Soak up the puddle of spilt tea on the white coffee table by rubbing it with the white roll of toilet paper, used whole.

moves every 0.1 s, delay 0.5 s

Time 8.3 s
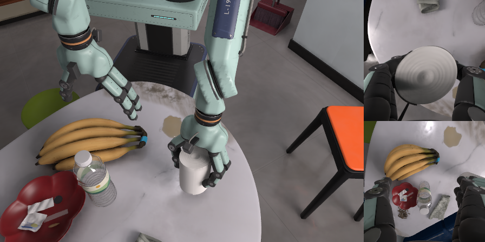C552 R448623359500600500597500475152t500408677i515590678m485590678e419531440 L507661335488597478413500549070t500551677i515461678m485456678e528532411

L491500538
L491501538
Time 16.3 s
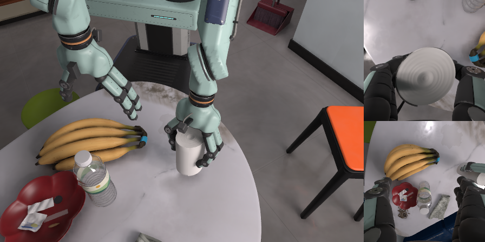C552 R448623359500600500597500475152t500408677i515590678m485590678e419531440 L505661345488597480413500549065t500548677i515463679m485457678e525524416

L509500463
L509500467
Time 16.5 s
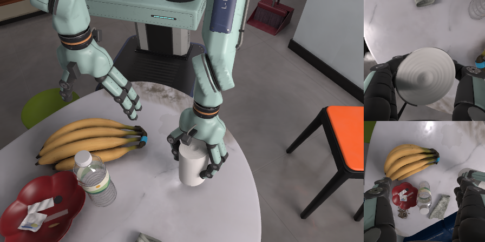C552 R448623359500600500597500475152t500408677i515590678m485590678e419531440 L507661337488597480413499549066t500548677i515463679m485457678e526529413

L507502472
L505506481
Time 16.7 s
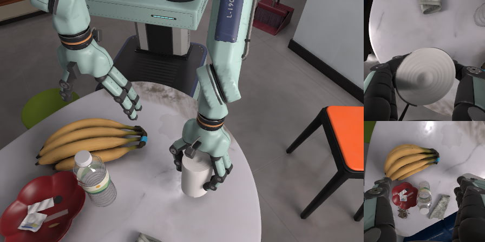C552 R448623359500600500597500475152t500408677i515590678m485590678e419530440 L510661326488597480413500549066t500549676i515463679m485457678e528537409

L503512490
L501517495
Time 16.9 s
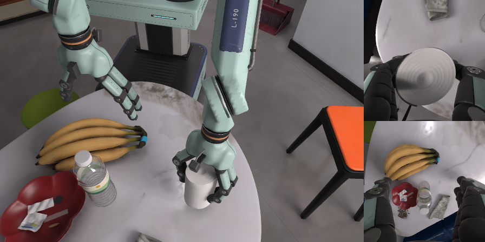C552 R448623359500600500597500475152t500408677i515590678m485590678e419530440 L512661318488597480413499549066t500549676i515463679m485457678e528544406

L500519498
L500516499
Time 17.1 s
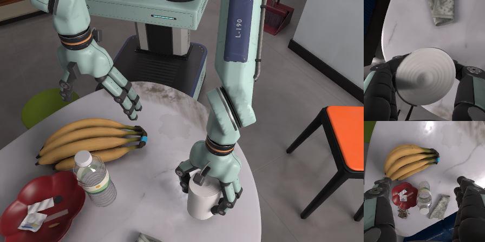C552 R448623359500600500597500475152t500408677i515590678m485590678e419530440 L514661312488597480413499549066t500549676i515463679m485457678e527550404

L500510500
L500505500
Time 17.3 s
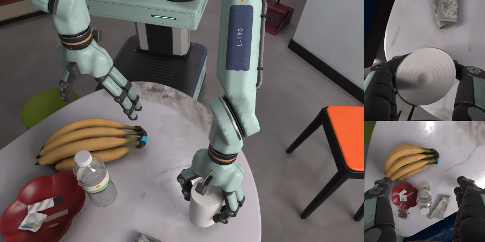C552 R448623359500600500597500475152t500408677i515590678m485590678e419530440 L514664310488597480413499549066t500549676i515463679m485457678e527554402

L500501500
hold
